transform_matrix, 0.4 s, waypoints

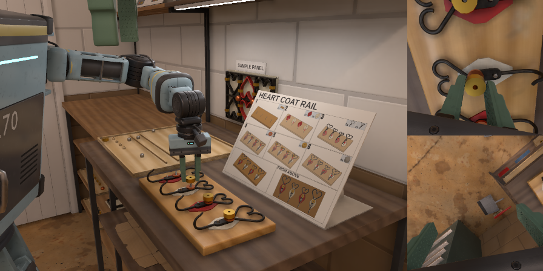R 380 -336 458, 0 0 -100, 0 100 0, 110. L 442 197 65, 0 1 -100, -99 -12 0, 27. Base. Camera 454 -714 457, 3 96 -29, 100 -4 -2
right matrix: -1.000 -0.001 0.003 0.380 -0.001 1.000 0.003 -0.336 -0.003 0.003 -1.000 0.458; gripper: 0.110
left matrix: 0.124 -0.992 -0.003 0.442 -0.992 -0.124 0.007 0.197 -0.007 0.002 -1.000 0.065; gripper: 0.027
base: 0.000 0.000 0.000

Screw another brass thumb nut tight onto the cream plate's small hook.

left matrix: 0.124 -0.992 -0.002 0.442 -0.992 -0.124 0.007 0.197 -0.007 0.002 -1.000 0.060; gripper: 0.016
